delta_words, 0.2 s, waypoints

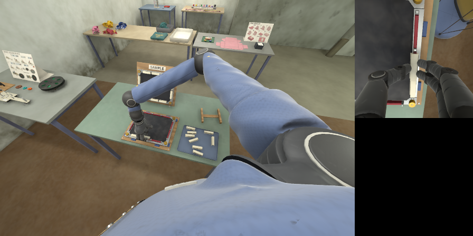R -246 797 433, -2 100 -2, -26 -3 -97, 12, tips 0 -17 176, 15 17 178, -15 17 178. Base. Camera 873, 0 80 60, 100 0 0

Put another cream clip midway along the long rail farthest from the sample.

R right 1 down 3 near 1 tipaway 0 close 12t500511496i500492497m500492497 B500500500
